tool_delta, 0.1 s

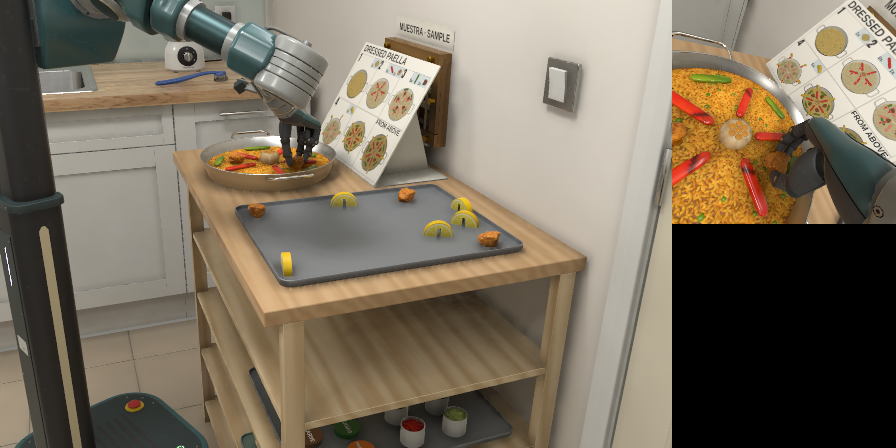R -86 469 1542, 0 100 -1, 56 1 83, 28, tips 15 24 124, 24 67 125, 6 67 126, -10 41 58, -22 42 52. Base. Camera 519, 0 38 93, 100 -1 0

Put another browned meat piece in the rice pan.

R500500502500500500485t499504499i500498500m500498500r500501500l500500500
